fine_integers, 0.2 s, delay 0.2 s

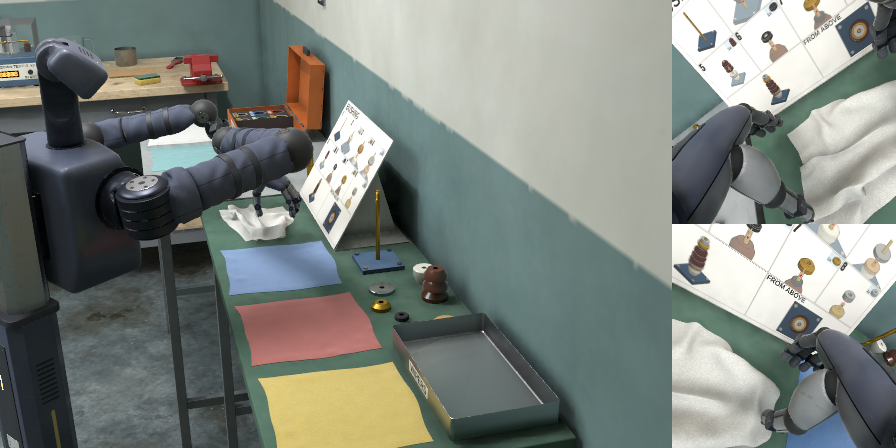R 568 -59 69, 5 3 -100, 73 -68 2, 64, tips 15 7 124, 21 87 126, 4 86 125, -12 87 122, -28 89 109. L 645 113 87, -3 -7 -100, -81 58 -2, 96, tips 15 12 123, 21 -106 124, 4 -106 125, -13 -106 121, -28 -104 103. Base. Camera -839 -1511 843, 69 62 -37, 66 -75 -2
56754,-5875,6928,-28759,-12464,-858,6426,1497,717,12423,2092,8662,12568,385,8624,12543,-1222,8710,12179,-2755,8915,10902,64452,11267,8656,14102,-27416,739,9600,1514,1200,12303,2098,-10555,12427,402,-10649,12540,-1264,-10635,12130,-2783,-10362,10265,0,0,0

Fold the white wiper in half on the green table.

56480,-5326,4561,-28940,-11991,-750,6426,1505,727,12426,2087,8643,12563,389,8644,12546,-1218,8697,12178,-2744,8891,10871,64456,11258,8682,14104,-27416,742,9600,1506,1150,12358,2090,-10552,12438,408,-10669,12537,-1259,-10655,12124,-2791,-10436,10220,-12,0,5
